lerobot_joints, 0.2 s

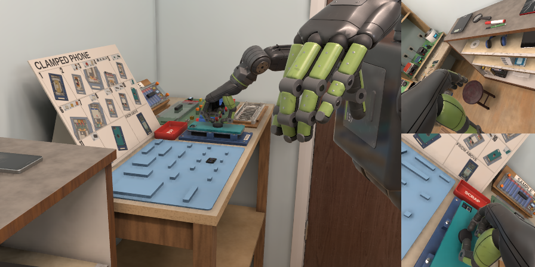R joints 94 108 -95 133 60 -64 52, 337 -441 41, 0 2 -100, 94 -35 0, 7, tips 17 31 106, 18 62 107, 6 44 74, -10 40 66, -21 39 59. L joints 167 80 -114 130 94 -116 73, 295 369 277, 0 1 -100, -83 -55 -1, 96, tips 15 12 123, 21 -106 124, 4 -106 125, -13 -107 122, -28 -104 102. Torso joints 288. Base. Camera 439 792 388, -4 -96 -29, -100 4 1
{"right_j1.pos": 93.8, "right_j2.pos": 108.2, "right_j3.pos": -95.3, "right_j4.pos": 132.9, "right_j5.pos": 60.5, "right_j6.pos": -64.0, "right_j7.pos": 51.9, "right_grip.pos": 8, "right_thumb_x.pos": 17.2, "right_thumb_y.pos": 30.5, "right_thumb_z.pos": 106.0, "right_index_x.pos": 17.9, "right_index_y.pos": 62.1, "right_index_z.pos": 107.5, "right_middle_x.pos": 6.3, "right_middle_y.pos": 43.6, "right_middle_z.pos": 74.0, "right_ring_x.pos": -9.7, "right_ring_y.pos": 39.9, "right_ring_z.pos": 65.8, "right_little_x.pos": -21.4, "right_little_y.pos": 39.3, "right_little_z.pos": 59.3, "left_j1.pos": 166.6, "left_j2.pos": 80.4, "left_j3.pos": -113.6, "left_j4.pos": 129.8, "left_j5.pos": 94.4, "left_j6.pos": -115.6, "left_j7.pos": 73.1, "left_grip.pos": 100, "left_thumb_x.pos": 15.1, "left_thumb_y.pos": 12.0, "left_thumb_z.pos": 123.1, "left_index_x.pos": 21.1, "left_index_y.pos": -105.7, "left_index_z.pos": 124.2, "left_middle_x.pos": 4.0, "left_middle_y.pos": -106.2, "left_middle_z.pos": 125.3, "left_ring_x.pos": -12.5, "left_ring_y.pos": -106.9, "left_ring_z.pos": 121.5, "left_little_x.pos": -28.1, "left_little_y.pos": -104.4, "left_little_z.pos": 102.2, "t1.pos": 287.8, "forward.pos": 0.0, "left.pos": 0.0, "turn_left.pos": 0.0}

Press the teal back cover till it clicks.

{"right_j1.pos": 93.6, "right_j2.pos": 108.2, "right_j3.pos": -95.6, "right_j4.pos": 132.8, "right_j5.pos": 60.1, "right_j6.pos": -63.5, "right_j7.pos": 52.1, "right_grip.pos": 6, "right_thumb_x.pos": 17.2, "right_thumb_y.pos": 30.5, "right_thumb_z.pos": 107.0, "right_index_x.pos": 17.9, "right_index_y.pos": 63.1, "right_index_z.pos": 107.5, "right_middle_x.pos": 6.3, "right_middle_y.pos": 43.6, "right_middle_z.pos": 75.0, "right_ring_x.pos": -9.7, "right_ring_y.pos": 40.9, "right_ring_z.pos": 65.8, "right_little_x.pos": -20.4, "right_little_y.pos": 39.3, "right_little_z.pos": 59.3, "left_j1.pos": 166.6, "left_j2.pos": 80.4, "left_j3.pos": -113.6, "left_j4.pos": 129.8, "left_j5.pos": 94.4, "left_j6.pos": -115.6, "left_j7.pos": 73.1, "left_grip.pos": 100, "left_thumb_x.pos": 15.1, "left_thumb_y.pos": 12.0, "left_thumb_z.pos": 123.1, "left_index_x.pos": 21.1, "left_index_y.pos": -105.6, "left_index_z.pos": 124.2, "left_middle_x.pos": 4.0, "left_middle_y.pos": -106.2, "left_middle_z.pos": 125.3, "left_ring_x.pos": -12.5, "left_ring_y.pos": -106.9, "left_ring_z.pos": 121.5, "left_little_x.pos": -28.1, "left_little_y.pos": -104.4, "left_little_z.pos": 102.2, "t1.pos": 287.8, "forward.pos": 0.0, "left.pos": 0.0, "turn_left.pos": 0.0}
